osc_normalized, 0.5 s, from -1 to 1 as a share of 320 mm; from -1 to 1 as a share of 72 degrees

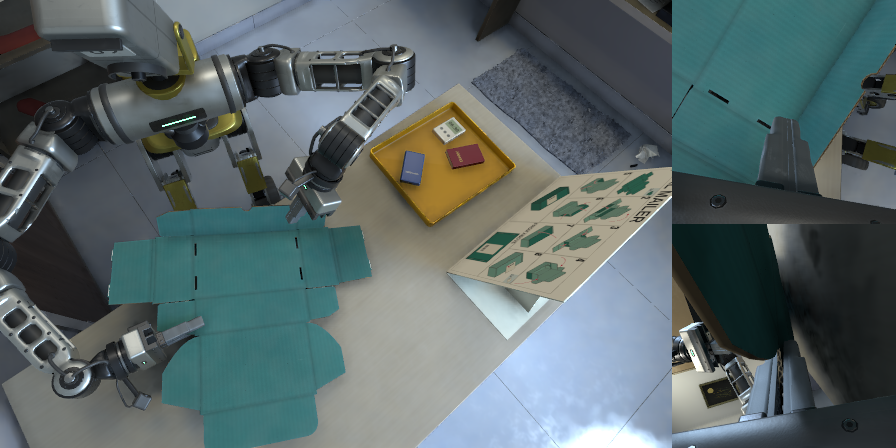R 529 -92 76, -12 97 -22, 6 -21 -98, 2. L 410 153 140, 6 -48 -88, -99 -12 0, 0. Base. Camera 715 84 854, -33 19 -92, 38 92 5

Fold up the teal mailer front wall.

[0.013, 0.024, 0.033, -0.043, -0.397, 0.134, 1.00, 0.259, 0.194, -0.135, -0.073, -0.001, -0.082, 1.00, 0.000, 0.000, 0.000]
